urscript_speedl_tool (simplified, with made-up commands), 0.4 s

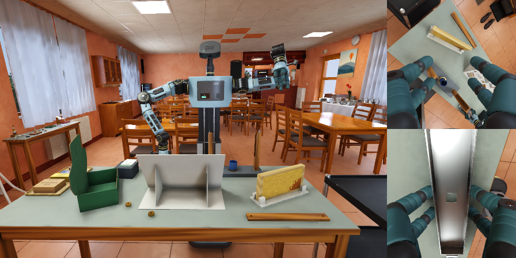R -213 572 1209, 0 100 0, -7 0 100, 44, tips 19 -30 130, 19 30 131, -19 30 131, -19 -30 131. L 496 25 1077, -2 90 -44, -65 -34 -68, 51, tips 18 34 131, 19 -34 131, -19 -33 131, -19 34 131. Base. Camera 590, 0 24 97, 100 2 0

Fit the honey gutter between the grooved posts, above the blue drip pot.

right: speedl(in_tool([0.001, 0.000, -0.091, 0.00, 0.00, 0.00]), a=5)
right: rq_move(189)
right: set_thumb([0.000, 0.000, 0.000])
right: set_index([0.000, 0.000, 0.000])
right: set_middle([0.000, 0.000, 0.000])
right: set_ring([0.000, 0.000, 0.000])
left: speedl(in_tool([0.000, 0.000, 0.000, 0.00, 0.00, 0.00]), a=5)
left: rq_move(138)
left: set_thumb([0.000, 0.000, 0.000])
left: set_index([0.000, 0.000, 0.000])
left: set_middle([0.000, 0.000, 0.000])
left: set_ring([0.000, 0.000, 0.000])
set_base([0.000, 0.000, 0.000])
